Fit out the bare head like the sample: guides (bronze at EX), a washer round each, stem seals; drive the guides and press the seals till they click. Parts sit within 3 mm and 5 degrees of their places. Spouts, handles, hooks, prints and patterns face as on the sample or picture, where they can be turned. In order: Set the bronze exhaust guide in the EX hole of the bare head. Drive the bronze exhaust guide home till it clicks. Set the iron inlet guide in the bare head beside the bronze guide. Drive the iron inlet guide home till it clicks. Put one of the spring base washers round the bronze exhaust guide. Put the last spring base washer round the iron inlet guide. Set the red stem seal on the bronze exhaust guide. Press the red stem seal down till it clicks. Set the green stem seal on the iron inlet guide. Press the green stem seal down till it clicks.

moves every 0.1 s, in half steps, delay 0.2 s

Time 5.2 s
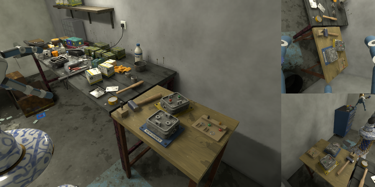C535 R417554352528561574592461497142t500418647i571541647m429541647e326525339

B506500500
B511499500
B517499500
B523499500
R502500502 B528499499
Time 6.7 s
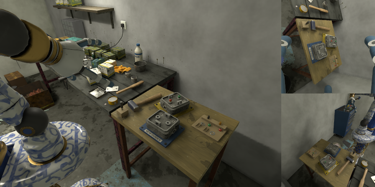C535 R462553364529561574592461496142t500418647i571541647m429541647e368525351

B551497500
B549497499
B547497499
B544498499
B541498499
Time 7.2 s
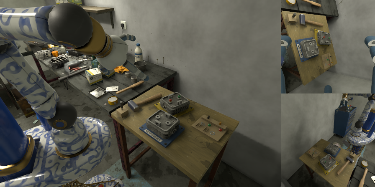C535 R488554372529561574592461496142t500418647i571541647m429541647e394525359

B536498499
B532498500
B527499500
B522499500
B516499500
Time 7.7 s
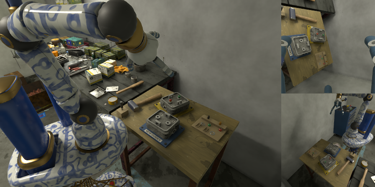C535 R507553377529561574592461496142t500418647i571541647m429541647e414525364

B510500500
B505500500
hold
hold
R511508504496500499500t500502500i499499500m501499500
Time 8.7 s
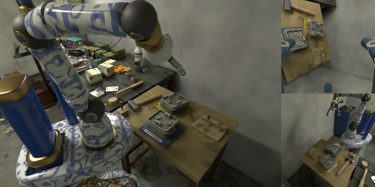C535 R519558381532566568591458499129t500427647i563536647m437536647e423525367

R566554529471506487500t500505500i491494500m509494500
R567554531471506487500t500505500i491495500m509495500
R567554531469506487500t500506500i491495500m509495500
R569556530469506487500t500507500i491495500m509495500
R567556531471504487500t500508500i490494500m510494500
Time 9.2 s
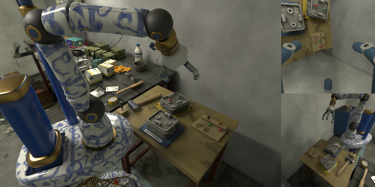C535 R536573388541578547586450507103t500437647i550529647m450529647e429523370

R567558531473504487500t500508500i490494500m510494500
R567560531475504488500t500508500i490494500m510494500
R567562531475504488500t500508500i490494500m510494500
R564564529480504489500t500508500i489494500m511494500
R564564527482504491500t500511500i489493500m511493500
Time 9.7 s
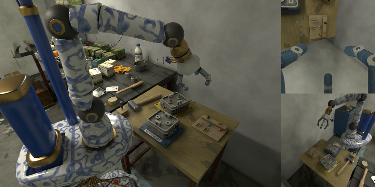C535 R555589394550583525582445518074t500449647i536521647m464521647e442522375

R562566527484502493500t500512499i489493499m511493499
R560568528488500492500t500513499i488493499m512493499
R557572524491500494500t500513500i490494500m510494500
R557572522493500497500t500512500i495498500m505498500
R557574522498498498500t500511500i496498500m504498500
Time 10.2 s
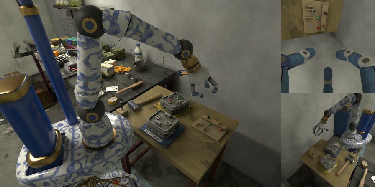C535 R571606401555582512579443525038t500466646i520512647m480512647e460523381

R555576523498498500500
R553576521499498504500t500507497i488493494m512493494
R553576521498498511500t500501500i499499500m501499500
R550576517497498517500t500501500i498499499m502499499
R546572516494498523500t500511496i489493493m511493493
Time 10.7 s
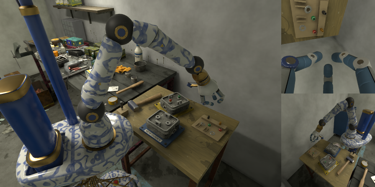C535 R586627406553584510579446528015t500480645i511507645m489507645e481531388

R537562514493498528500t500500501i503502502m497502502
R530552511493500530500t500501500i501500501m499500501
R524542508493500530500t500497503i508505504m492505504
R520536507493500530500i505503502m495503502
R517534505493500530500
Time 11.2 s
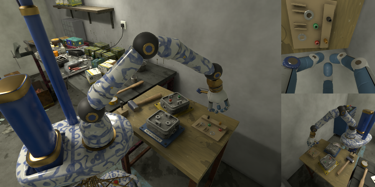C535 R595642410534594507589466531011t500483645i510506645m490506645e502548394

R515532505493500530500
R513528506495500527500
R511522504496500521500
R506514501498500513500
R502506500499500506500
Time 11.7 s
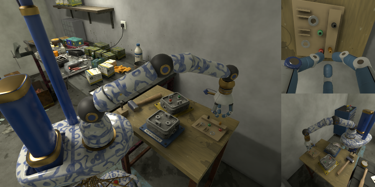C535 R599652411504600501594496533018t500483647i515508647m485508647e517569397

hold
R500500500
hold
hold
R508510501
R516524501
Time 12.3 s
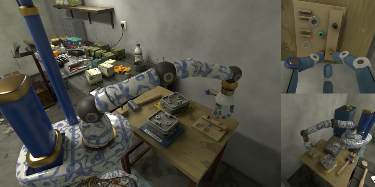C535 R599653411500600500595500533018t500483647i515508647m485508647e520578397

R516532501
R510532500
R506532499
R502534500
R500528500
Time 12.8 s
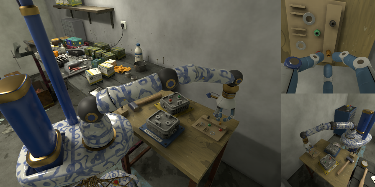C535 R602659412500600500594500533018t500483647i515508647m485508647e523586397

R500520500
R500512500
hold
hold
hold
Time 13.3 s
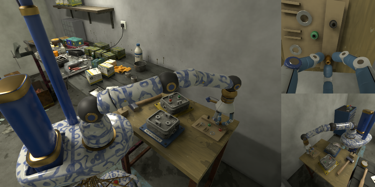C535 R602666412500600500594500533018t500483647i515508647m485508647e524589397

hold
Rt500503500i497499500m503499500
Rt500505500i496498500m505498500
Rt500505500i495498500
Rt500505500i495497500m505497500
Rt500505500i495497500m505497500
Rt500505500i495497500m505497500
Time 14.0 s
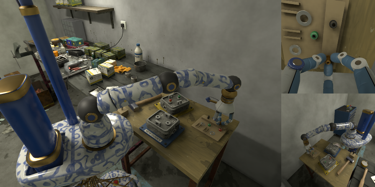C535 R603666412500600500594500533010t500487647i511507647m489507647e524589397

Rt500502499i497498498m503498498
Rt500505497i493496495m507495495
R500500498t500506495i491495493m510494493
R500492498t500507496i492495495m509495494
R500482500m508495495
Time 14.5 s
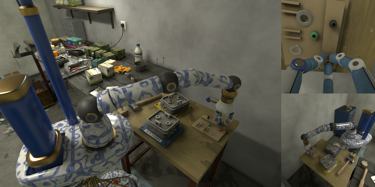C535 R603666412500600500594500533005t500490647i509505647m491506647e524589397

R500474500i492496496
R496470501
R479468498
R457468498
R426470495
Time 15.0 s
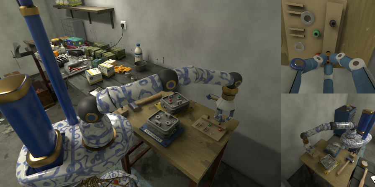C535 R602661411500600500595500533005t500490646i509505646m491505646e523586397

R401474492
R386476490498500502500
R384476491
R386478490
R388478490
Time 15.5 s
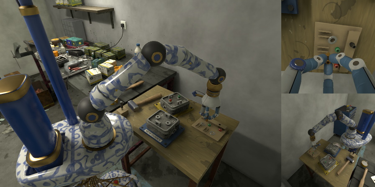C535 R579653410501600500595499533005t500490646i509505646m491505646e509557397

R386478490
R386480490
R388484490
R390488489
R403496491
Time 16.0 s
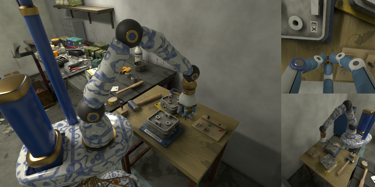C535 R549648408501600500595499532005t500490646i509505646m491505646e488536394

R424502494
R453506496
R477506498
R492504499
Ri491497496m507494496
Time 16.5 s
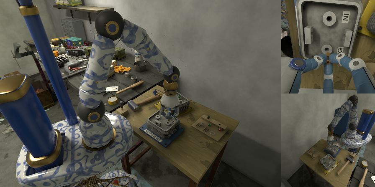C535 R529648406500600500595500532005t500490646i509505646m491505646e473528390

hold
hold
R500502500
R500506502
R500510502
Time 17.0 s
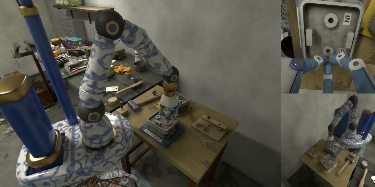C535 R528648406500600500595500532005t500490646i508506646m491505647e473528390

R500512500
R500512500
R500512500
R500510500i493495496m508495495
R500510500
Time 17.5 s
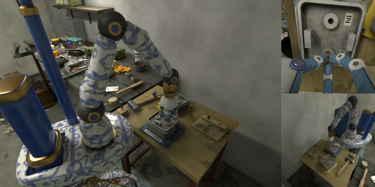C535 R528651407500600500595501532005t500490646i508506646m491505647e474529391

R500510500
R500512500
R500512500
R500510500
R500506500
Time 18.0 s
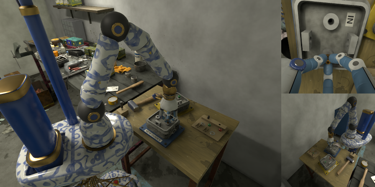C535 R528654407499600500595501532004t500490646i509505646m491505646e477530392

hold
hold
Rt500506497i493497496m507496496
R500500500t500503499i497499499m503498499
Rt500499500i501500500m499500500
Ri501500500m499500500
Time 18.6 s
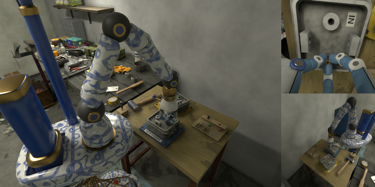C535 R528655407500600500595500532005t500490646i509505646m491505646e478530392

Rt500498500i502501500m499501500
Rt500498500i502501500m498501500
Rt500497500i502501500
Rt500498500
Ri502501500
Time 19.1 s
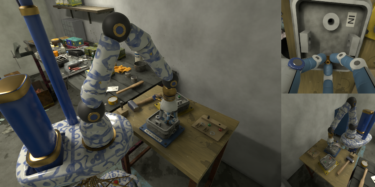C535 R528655407500600500595500532010t500487647i511506647m488507647e478530392

Rm499501500
Ri501501500
R500490498t500499500
R500476498
R500476498
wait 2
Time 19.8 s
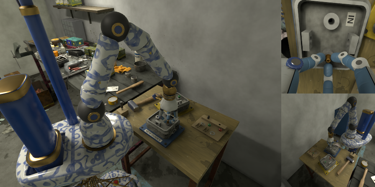C535 R528653406500600500595500532014t500485647i513507647m487508647e476530392

Rt500501500i499499500m502499500
Rt500505500i495497500m505497500
hold
Rt500505500i495497500m505497500
Rt500505500i495497500m505497500
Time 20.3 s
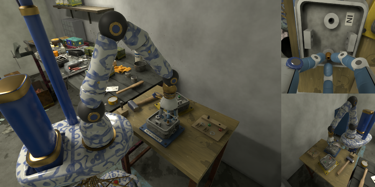C535 R528652406500600500595500532012t500486647i512507647m488507647e475529391

Rt500505500i495497500m505497500
Rt500505500
Rt500504498i494497497m506496497
R500502500t500506498i492496496m508495496
R500508500i493496496m507496496
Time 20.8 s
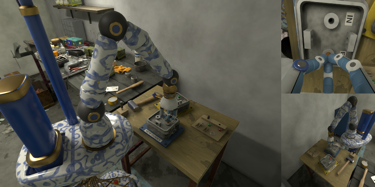C535 R528652406500600500595500532000t500492648i507504648m493504648e475529391

R500518500t500506498i493496496m508496496
R500522500t500505497m507496496
R498526500t500506497i490495495m510495495
R498526500t500509495i487493492m513493492
Rm513493492
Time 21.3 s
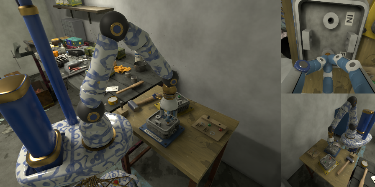C535 R529653406500600500595500532000t500495646i506503647m495502647e476530392

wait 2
R498506500t500508496i487492493m512494493
R500486502t500502498i494496496m506497496
R518468507t500493500i504501499m496503499
R539456513t500489500i509504499m490506500
R567470520t500490500i509505500m490506500
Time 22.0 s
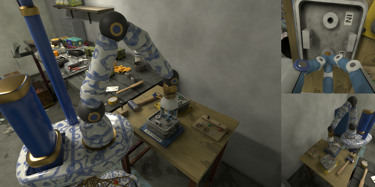C535 R529651407500600500595500532000t500493647i506504647m495503647e475529391

R586490525
R595508529
R595518529
R595522529502502498500
R595522529
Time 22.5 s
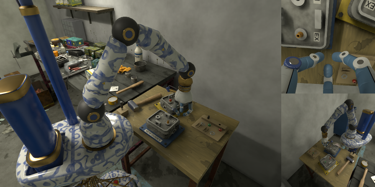C535 R549647412499600499595501532019t500483646i515509647m485509647e485535395

R595524529
R595526529
R595526529
R592524528
R580524524502502498500
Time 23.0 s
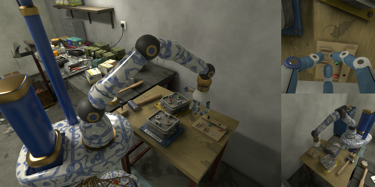C535 R575653420499600500595501532019t500482646i515509647m485509647e503551401

R562522519
R537518512
R513514506
R502508502
hold
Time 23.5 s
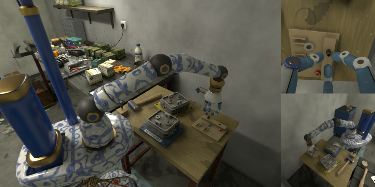C535 R591658424499600500595501531019t500482646i515509647m485509647e516572403

hold
hold
R500510500
R500522500
R500526500
R500522500
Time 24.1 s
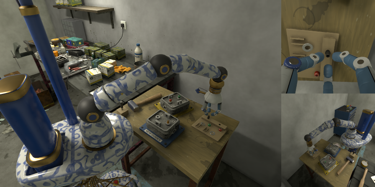C535 R591660424500600500595500531019t500482646i515509647m485509647e516573404

R500516498
R500512500
hold
R498502500
hold
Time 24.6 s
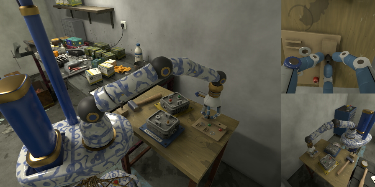C535 R591666424500600500595500531019t500482646i515509647m485509647e517575404

hold
Rt500503500i497498500m502499500
Rt500505500i495497500m504498500
hold
Rt500505500i495497500m504497500
Rt500505500i495497500m504497500
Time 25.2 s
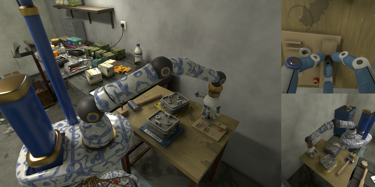C535 R591666424500600500595500531015t500485647i513508647m486508647e517575404

Rt500505500i495497500m504497500
Rt500501500i498499499m502499499
Rt500503498i494496496m507497496
R500500500t500506496i490495493m510495494
R500492500i491495494m509495495
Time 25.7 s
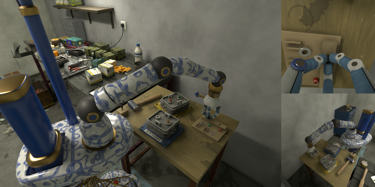C535 R591666424500600500595500531006t500490647i509505648m489506648e517575404

R500482500
R500474500
R498470498
R481468497i492497496
R461468497
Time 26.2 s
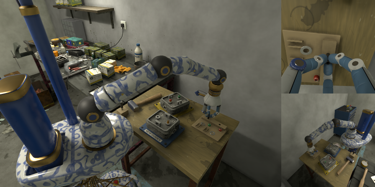C535 R591663424500600500595500531005t500490646i508504646m490506647e517574404

R434468496
R413470491498500500500e438412503
R403470491
R399470492
R399472490
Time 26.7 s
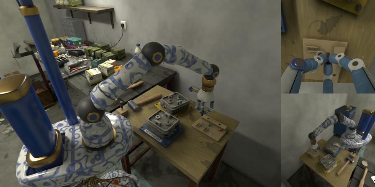C535 R578655423501600500595499531005t500490646i508505646m490506647e507557403

R399472490
R401472492
R399474492
R399474490
R399476490
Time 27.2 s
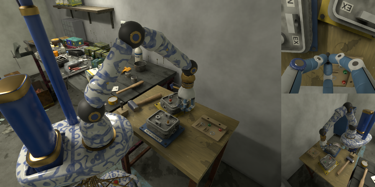C535 R554648422501600500595499531005t500490646i508505646m490506647e487538400

R399486492
R403500491
R417514493
R438524495
R467524498
